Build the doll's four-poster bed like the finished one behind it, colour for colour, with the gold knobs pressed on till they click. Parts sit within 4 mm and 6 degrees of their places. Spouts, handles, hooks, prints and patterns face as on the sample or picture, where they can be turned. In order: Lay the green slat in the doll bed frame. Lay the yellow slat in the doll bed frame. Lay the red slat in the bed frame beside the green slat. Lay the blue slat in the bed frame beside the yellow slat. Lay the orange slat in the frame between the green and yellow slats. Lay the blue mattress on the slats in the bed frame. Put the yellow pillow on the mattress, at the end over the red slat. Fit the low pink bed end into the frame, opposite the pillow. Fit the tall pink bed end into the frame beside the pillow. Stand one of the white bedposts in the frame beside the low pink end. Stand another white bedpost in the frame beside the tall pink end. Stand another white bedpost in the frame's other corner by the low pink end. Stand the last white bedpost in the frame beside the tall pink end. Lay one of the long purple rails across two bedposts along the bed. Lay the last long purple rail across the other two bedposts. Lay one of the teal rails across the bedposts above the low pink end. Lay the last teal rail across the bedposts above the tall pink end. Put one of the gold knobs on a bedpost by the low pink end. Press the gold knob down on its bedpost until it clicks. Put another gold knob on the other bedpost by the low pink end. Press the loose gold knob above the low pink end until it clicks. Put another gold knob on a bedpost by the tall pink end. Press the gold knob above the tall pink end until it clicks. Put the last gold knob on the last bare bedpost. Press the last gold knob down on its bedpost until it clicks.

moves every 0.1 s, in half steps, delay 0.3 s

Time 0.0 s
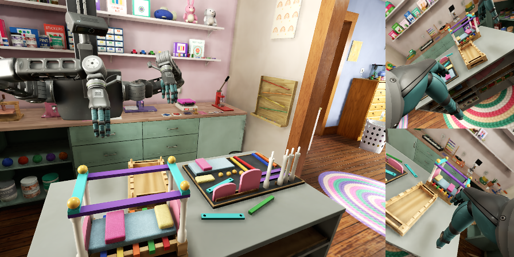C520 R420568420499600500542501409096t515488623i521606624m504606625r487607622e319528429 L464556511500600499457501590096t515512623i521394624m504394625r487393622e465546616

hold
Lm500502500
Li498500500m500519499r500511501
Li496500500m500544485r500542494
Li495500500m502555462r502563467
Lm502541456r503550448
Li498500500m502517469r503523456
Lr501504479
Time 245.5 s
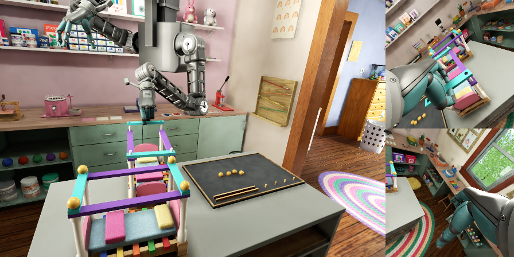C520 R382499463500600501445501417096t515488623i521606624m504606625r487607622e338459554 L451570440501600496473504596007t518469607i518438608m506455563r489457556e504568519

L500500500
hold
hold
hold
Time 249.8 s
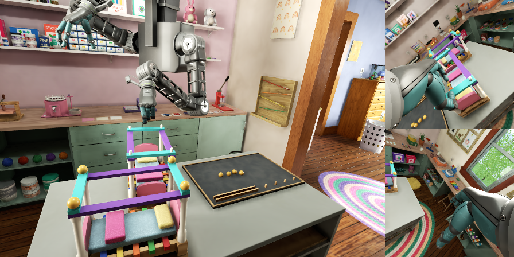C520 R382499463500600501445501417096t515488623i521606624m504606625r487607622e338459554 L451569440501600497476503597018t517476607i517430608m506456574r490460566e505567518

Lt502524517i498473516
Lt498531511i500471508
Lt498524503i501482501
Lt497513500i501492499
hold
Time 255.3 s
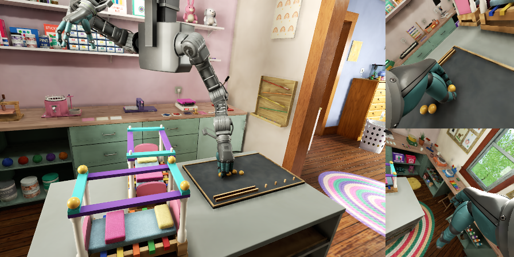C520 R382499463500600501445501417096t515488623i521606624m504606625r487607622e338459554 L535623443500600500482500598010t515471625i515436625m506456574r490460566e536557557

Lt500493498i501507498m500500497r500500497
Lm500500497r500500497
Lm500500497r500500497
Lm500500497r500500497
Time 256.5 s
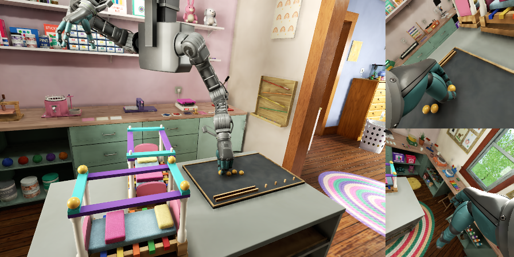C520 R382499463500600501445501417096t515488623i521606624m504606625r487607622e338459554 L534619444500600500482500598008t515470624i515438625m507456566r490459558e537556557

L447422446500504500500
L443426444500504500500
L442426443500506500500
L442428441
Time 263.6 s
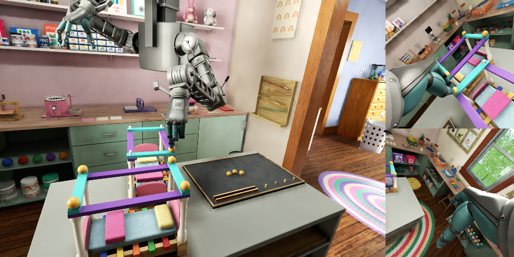C520 R382499463500600501445500417096t515488623i521606624m504606625r487607622e338459554 L484567392499600498497501600000t514459624i516447626m506456568r490459560e523550493

Lt502491497i502509497m500500499
Lt502490496i502510496r500499499
Lt502489496i502511496m500499498r500499498
L500498500
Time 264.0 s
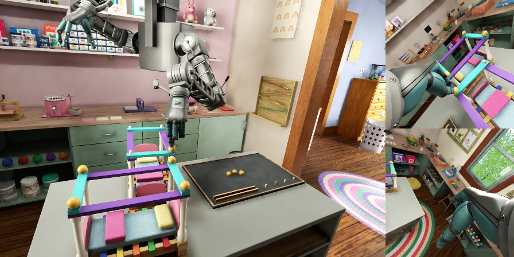C520 R382499463500600501445501417096t515488623i521606624m504606625r487607622e338459554 L484566392499600500497500600000t514458624i516448626m506456568r490459560e523550492

L505490503t501496498i500504498m500500501r500500501
L514482511t501499500i500501500m500501508r500502508
L527490525t501497499i500503499m500501507r500502507
L542504539500502500500t501496499i501505498m500500502r500501502
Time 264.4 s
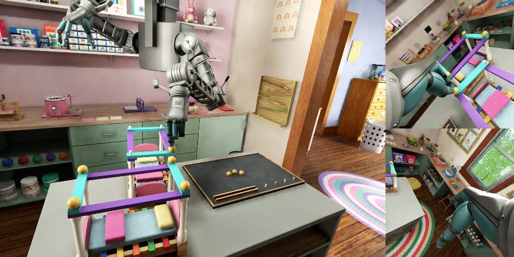C520 R382499463500600501445501417096t515488623i521606624m504606625r487607622e338459554 L484565392499600500497500600000t515458624i517448626m506455566r490458558e523549492

L556520552500504500500t501495499m500500497r500499498
L566532561500504500500m500500497r500500497
L569540566502504500500t501501499i500499500m500501500r500500499
L571544566500504498500t501512500i499489501m500500503r500500502
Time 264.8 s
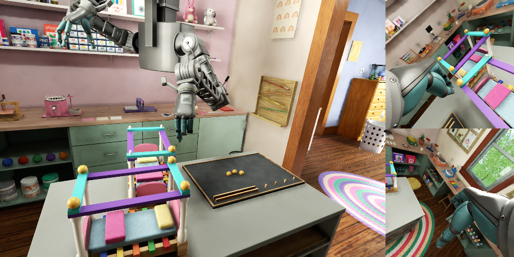C520 R382499463500600501445501417096t515488623i521606624m504606625r487607622e338459554 L491564398499600499497501600000t515459624i517448625m506456572r490460564e528550497

L571546564500504498500t500518500i498483500m500500504r500500504
L570550562500504500500t500517500i499484500r500500503
L568554561500504500500i499490500
L568556561500504500500t500504500
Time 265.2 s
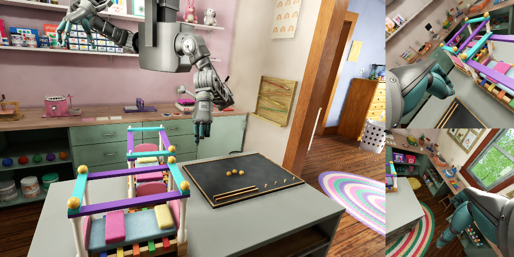C520 R382499463500600501445501417096t515488623i521606624m504606625r487607622e338459554 L506573413500600499500501600000t515464624i516442626m506457572r490460564e537554515

L566558559502504500500t500501500
L564560558502504499500
L565562556500504498500
L563564556
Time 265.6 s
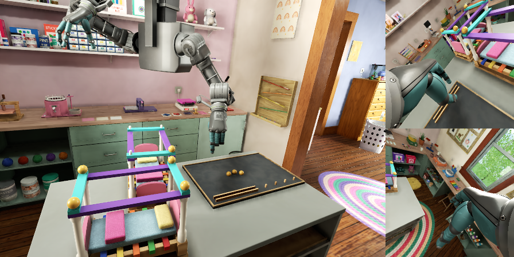C520 R382499463500600501445501417096t515488623i521606624m504606625r487607622e338459554 L521585426500600499504501600020t515478624i515429626m506457574r490460566e542555535

L559566553500504500500
L554566550
L544562539500502500500
L529556525
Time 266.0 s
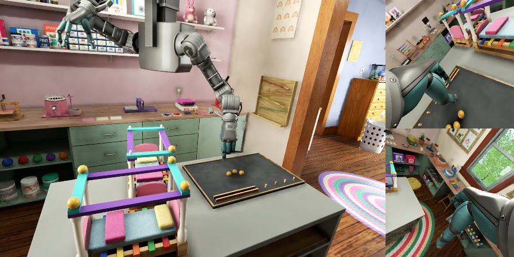C520 R382499463500600501445501417096t515488623i521606624m504606625r487607622e338459554 L535598439500600499506501600020t515478624i515428626m506457574r490460566e543553551

L514544511
L505530503
L500514500
hold
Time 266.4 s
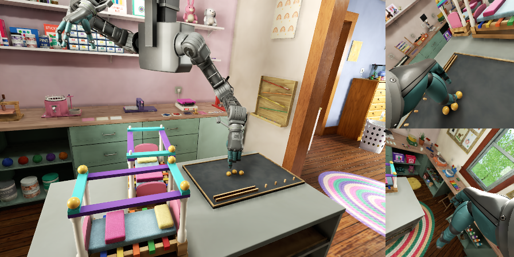C520 R382499463500600501445501417096t515488623i521606624m504606625r487607622e338459554 L544611446500600499508501600020t515478624i515428626m506457574r490460566e543551559

L498502500
hold
L500500500
hold
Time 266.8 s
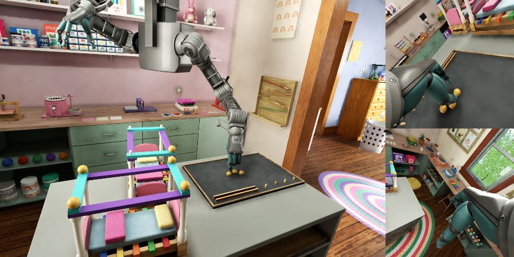C520 R382499463500600501445501417096t515488623i521606624m504606625r487607622e338459554 L544614446501600499508501600020t515478624i515428626m506457574r490460566e543552560

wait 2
L502510500
L502522500
L502528500
L502528500
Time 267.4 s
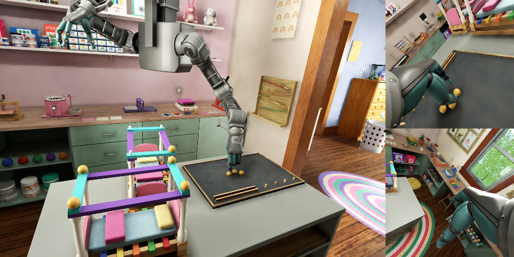C520 R382499463500600501445501417096t515488623i521606624m504606625r487607622e338459554 L544614446501600499508501600020t515478624i515428626m506457574r490460566e543552559

L500526500
L498522500
L500514500
hold
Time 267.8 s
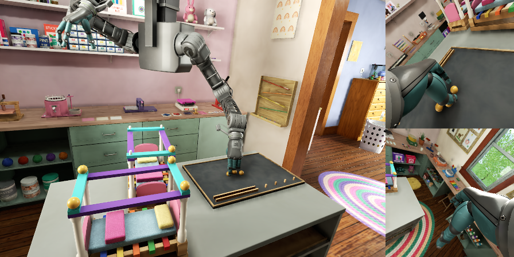C520 R382499463500600501445501417096t515488623i521606624m504606625r487607622e338459554 L544620447501600500508500600020t515478624i515428626m506457574r490460566e542553559

L500500500
hold
Li500502499
L500500500t500495500i500506499m500500499r500500499
Lt500497500i500503500m500499500r500500501
L500502500t500497500i500503500r500500499
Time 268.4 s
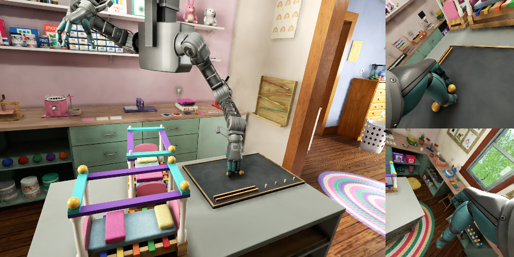C520 R382499463500600501445501417096t515488623i521606624m504606625r487607622e338459554 L544623446501600499508501600020t515478624i515429626m506457574r490460566e541553558

Lt500497500i500503500m500500501r500500501
Lt500496500i500505500
Lt500496500
Lt500496500i500504500
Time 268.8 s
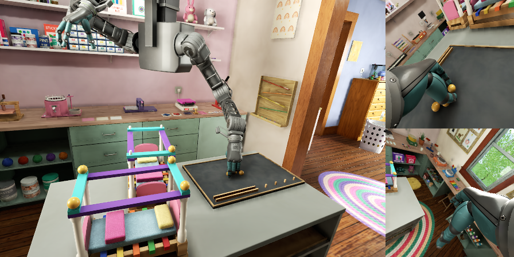C520 R382499463500600501445501417096t515488623i521606624m504606625r487607622e338459554 L544623446501600499508501600015t515474624i515433625m506456574r490460566e541553558

Lt500496500i500504500
Lt500498499i501505498m500500499r500500499
Lt500494498i501508497m500500497r500500497
hold
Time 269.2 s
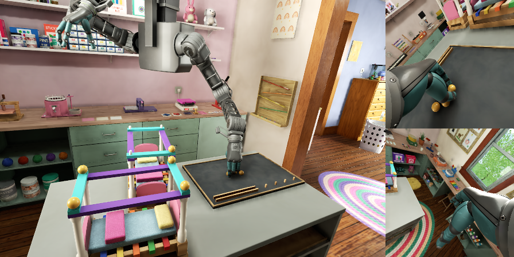C520 R382499463500600501445501417096t515488623i521606624m504606625r487607622e338459554 L544623446501600499508501600009t515470624i515436626m506457575r490460567e541553558

Lt501492498m500500497r500500497
Li501506499m500500497r500500497
Lm500500497r500500497
Lm500500497r500500497
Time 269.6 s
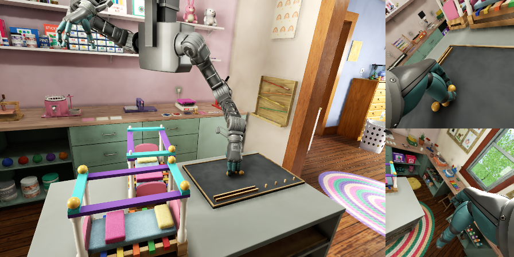C520 R382499463500600501445501417096t515488623i521606624m504606625r487607622e338459554 L544623447501600499508500600008t515471624i515438625m507456572r490460564e541553558

L500500500
L500496500m500500497r500499498
L500480500
L498460500
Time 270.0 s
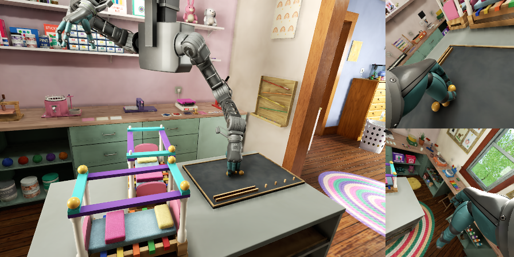C520 R382499463500600501445501417096t515488623i521606624m504606625r487607622e338459554 L544623446501600499508501600008t515470624i516438625m507456568r490460560e541553558

L489440493i501507498m500499498r500499498
L477426484
L459420472
L445420462500498500500
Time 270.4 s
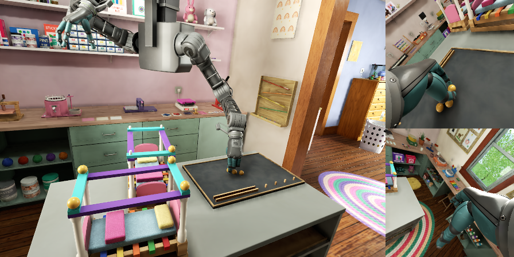C520 R382499463500600501445501417096t515488623i521606624m504606625r487607622e338459554 L544617446501600499508501600008t516470624i516438625m507456566r490459559e542552559

L433428453
L426436450500496500500
L422440447
L422442447500498500500
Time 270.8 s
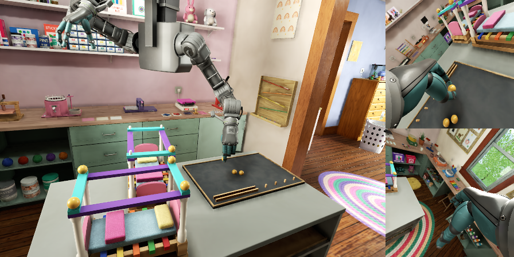C520 R382499463500600501445501417096t515488623i521606624m504606625r487607622e338459554 L534600440501600499507501600009t516470624i516438625m507455564r490458557e543553555

L423442445500498502500
L423446445500496502500
L421448444
L421448444500498500500
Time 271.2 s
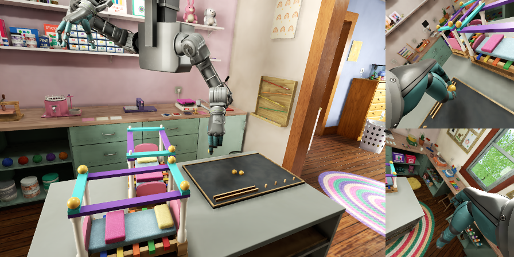C520 R382499463500600501445501417096t515488623i521606624m504606625r487607622e338459554 L517586428501600499505501600009t516470624i516438625m507455564r490458557e540556541

L421450444500496500500
L419452444
L417454443500498500500
L417454441500496500500
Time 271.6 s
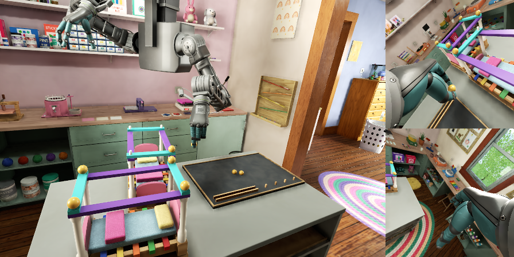C520 R382499463500600501445500417096t515488623i521606624m504606625r487607622e338459554 L500575416500600499502501600009t516470624i516438625m507455564r490458557e535557522

L418456439
L417458441500498502500
L415462441500496502500
L415468441
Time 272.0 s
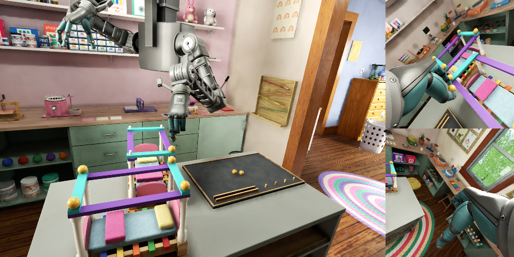C520 R382499463500600501445500417096t515488623i521606624m504606625r487607622e338459554 L482565403500600500499500600009t516470624i516438625m507455564r490458557e525554502

L423480445500498500500
L433498453500498500500
L452524466
L470540479498498501500
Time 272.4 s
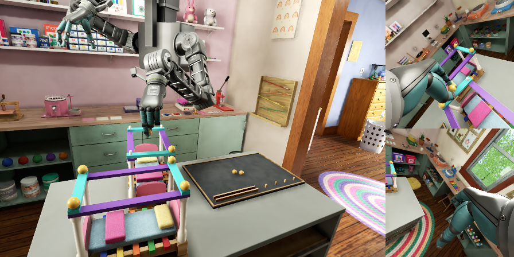C520 R382499463500600501445500417096t515488623i521606624m504606625r487607622e338459554 L463557390499600500497500600009t516470624i516438625m507455564r490458557e510548485

L486540490
L495530497
L500518500
hold
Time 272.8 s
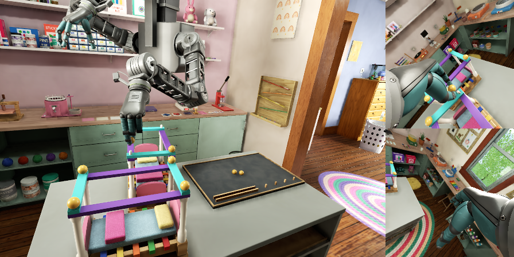C520 R382499463500600501445501417096t515488623i521606624m504606625r487607622e338459554 L454562383499600500496500600009t516470624i516438625m507455564r490458557e500545480

hold
hold
hold
L502502500
L502506500
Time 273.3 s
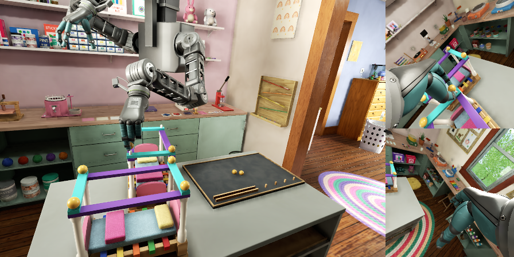C520 R382499463500600501445501417096t515488623i521606624m504606625r487607622e338459554 L454565383499600500496500600009t516470624i516438625m507455564r490458557e500546481

L502508500500500498500
L500510500
L500510500
L500510500
L500508500
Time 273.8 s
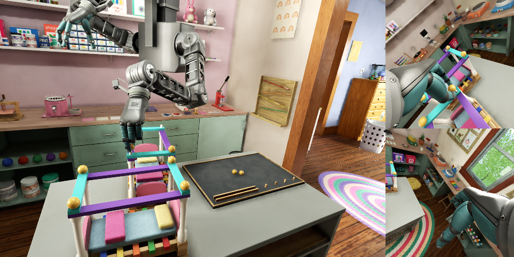C520 R382499463500600501445501417096t515488623i521606624m504606625r487607622e338459554 L454567383500600500496500600009t516470624i516438625m507455564r490458557e500547482

L500508500
L500508500
hold
hold
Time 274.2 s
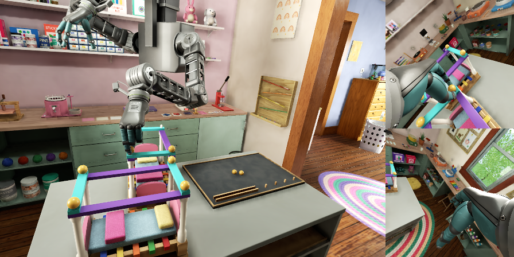C520 R382499463500600501445501417096t515488623i521606624m504606625r487607622e338459554 L454569383500600500496500600009t516470624i516438625m507455564r490458557e500547482

hold
Lt500497499i500503499
L500498500t500501500i500501500
Lt500502500i500498500
L500496500t500504500i500496500
L500492500
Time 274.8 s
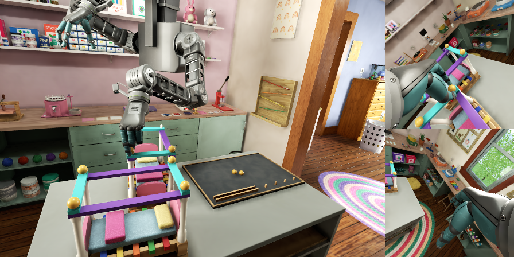C520 R382499463500600501445501417096t515488623i521606624m504606625r487607622e338459554 L454570383500600500496500600009t516470624i516438625m507455564r490458557e500547482

L500486500t500495500i500505500m499501510r500502509
L499484498t500495500i500505500
L499488498i500506500
L500492500t500496500i501506500
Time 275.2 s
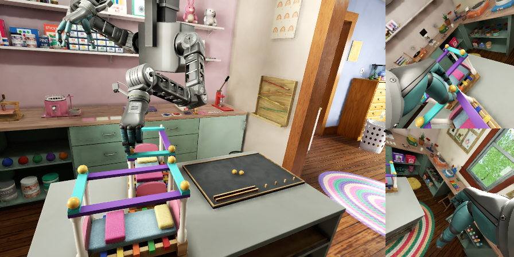C520 R382499463500600501445501417096t515488623i521606624m504606625r487607622e338459554 L454569383500600500496500600014t515474624i515434625m507455564r490458557e500547482

hold
L500498500t500497500i501506500
L500498500t499497500i500506500
Lt499497500i500505499
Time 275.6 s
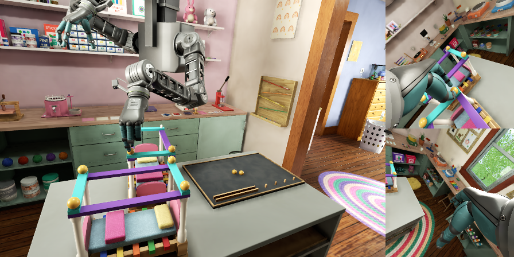C520 R382499463500600501445501417096t515488623i521606624m504606625r487607622e338459554 L454566383500600500496500600005t516469624i516441626m506456574r490460566e499546481

Lt499496500i500504499
Lt500496500
Lt500496500
Lt500496500
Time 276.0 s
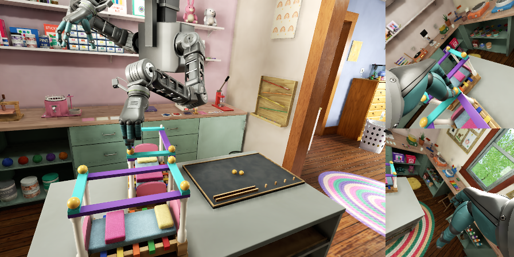C520 R382499463500600501445501417096t515488623i521606624m504606625r487607622e338459554 L454566383500600500496500600000t515465624i516448626m506456574r490460566e499546481

L500502500501500502500t500495500
L500504500t501496499i501504499
L500510502t501492497i501509497m501500498r500500498
L499514504m501500497r500500497
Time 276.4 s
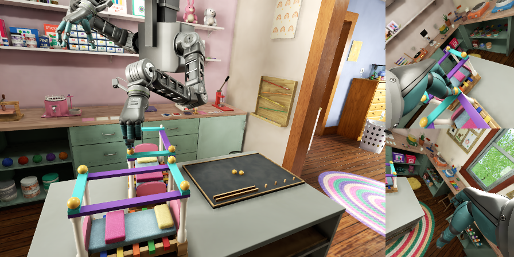C520 R382499463500600501445501417096t515488623i521606624m504606625r487607622e338459554 L454566383500600500496500600000t515461625i517448625m506456574r490460566e499546481

L499518504m500500497
L501522506m500500497r500500497
L500526508m500500497r500499498
L501532513
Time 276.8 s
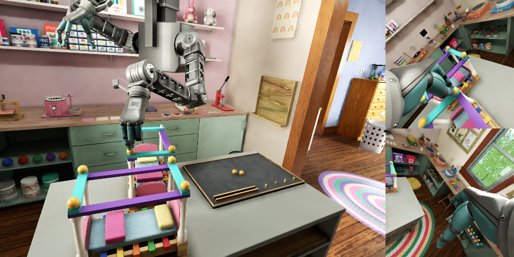C520 R382499463500600501445501417096t515488623i521606624m504606625r487607622e338459554 L454566383499600500496500600000t515460624i517449625m506456573r490460564e500547482

L501538513r500499499
L501542515
L501544515
L501546515
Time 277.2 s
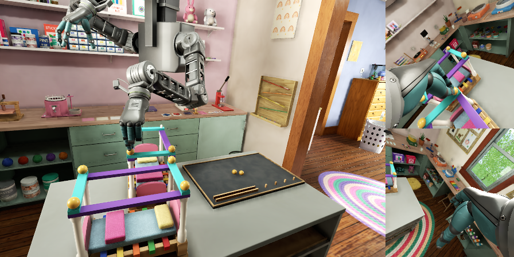C520 R382499463500600500445500417096t515488623i521606624m504606625r487607622e338459554 L454567383498600499496501600000t514460624i517449625m506456569r490459561e500547482

hold
L501544515
L501536513
L500528510
L499518506
L499510504
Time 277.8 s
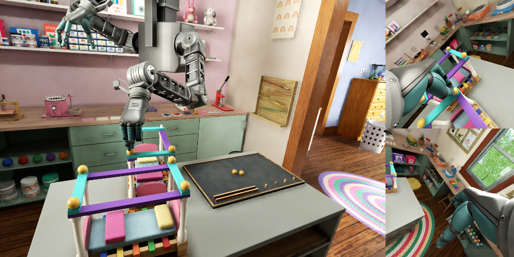C520 R382499463500600500445500417096t515488623i521606624m504606625r487607622e338459554 L454567382498600498496502600000t514461624i517450625m506456569r490458561e500548483

L499500504
L500494502
L498494500
Lt502491497i502509497m500500499r500500499
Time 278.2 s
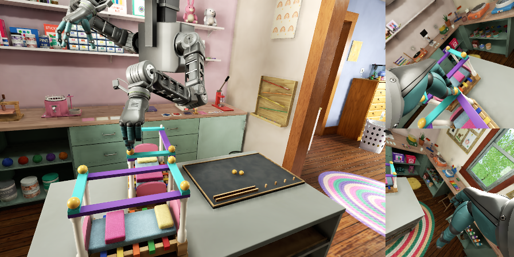C520 R382499463500600501445501417096t515488623i521606624m504606625r487607622e338459554 L454567383499600500496500600000t514461624i517450625m506456569r490458561e499547482

Lt502490497i502510496m500500498
Lt502488497i502511496m500500497r500500498
L502498500t501488496
L504488507t501495498i500504498m500500501r500500501
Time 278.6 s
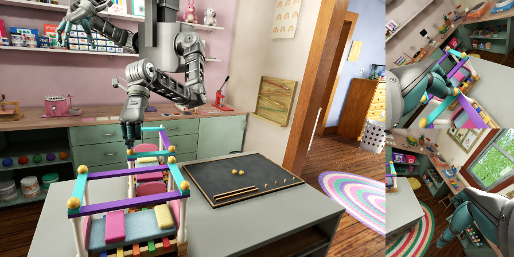C520 R382499463500600501445501417096t515488623i521606624m504606625r487607622e338459554 L454566383499600500496499600000t515460624i517450625m506456568r490458560e499546481

L513478515t501508500i499490501m500500505r500501505
L527484533500502500500t501516500i498481501m500501507r500501506
L543494551t501504501i499488502m500500506r500501505
L556508569500502500500t500494500i501506499
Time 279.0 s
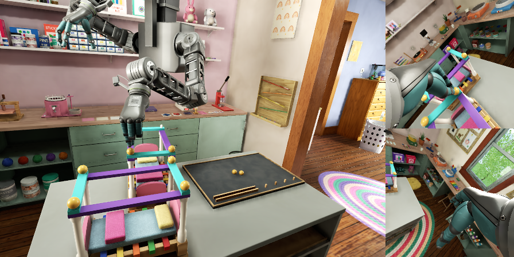C520 R382499463500600501445501417096t515488623i521606624m504606625r487607622e338459554 L454564384499600500496500600000t514461624i517451625m506456567r490459560e499546481

L562516578500504500500t500500499i500505499
L567522584t500510499i499490498
L567524584502502499500
L568524580502504499500
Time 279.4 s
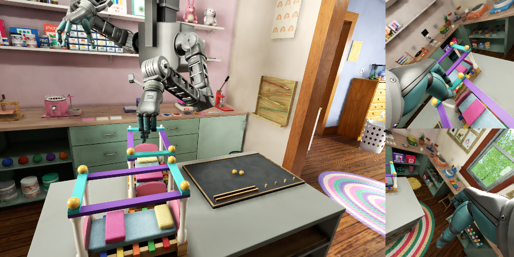C520 R382499463500600501445501417096t515488623i521606624m504606625r487607622e338459554 L464563396499600500498500600001t515465625i516442627m506456574r490460565e509551488

L570526578e570510588
L575530575500502500500
L578532570500504500500
L582534562
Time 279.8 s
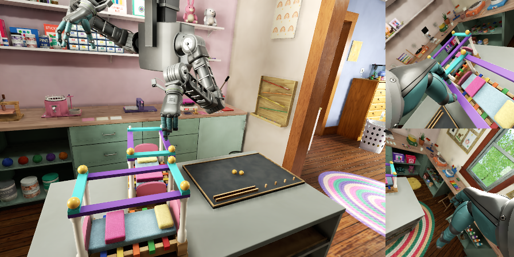C520 R382499463500600501445501417096t515488623i521606624m504606625r487607622e338459554 L479568414499600500500500600018t515477624i515430625m507456574r490460566e524557505

L585536559500502498500
L586538553500502498500
L587538549500504500500
L591538542500504500500
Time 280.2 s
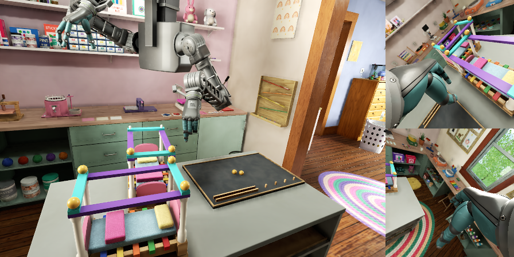C520 R382499463500600501445501417096t515488623i521606624m504606625r487607622e338459554 L497575429499600499502501600020t515478624i515430625m507456574r490460566e537557527

L594540539
L595542535500502500500
L595544533
L593546532500502498500
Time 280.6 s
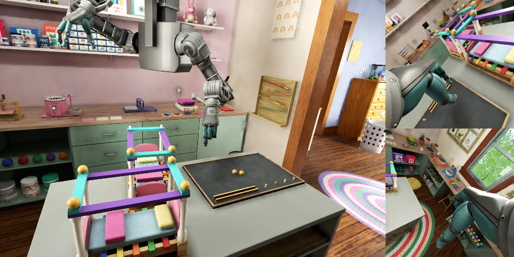C520 R382499463500600501445501417096t515488623i521606624m504606625r487607622e338459554 L516584439500600499505501600020t515478624i515430625m507456574r490460566e543554547

L590550529500504498500
L582560528
L571568523500502500500
L548570515
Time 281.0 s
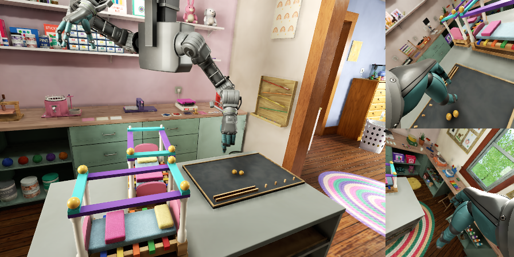C520 R382499463500600501445501417096t515488623i521606624m504606625r487607622e338459554 L537593447501600499506501600020t515478624i515430625m507456574r490460566e546548560

L527564508
L511548505
L502532500
L500516498
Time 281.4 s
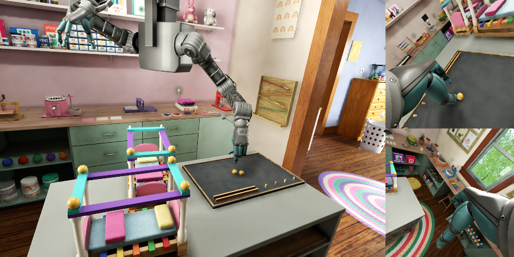C520 R382499463500600501445501417096t515488623i521606624m504606625r487607622e338459554 L551608451501600499508501600020t515478624i515430625m507456574r490460566e548545564

hold
hold
hold
hold
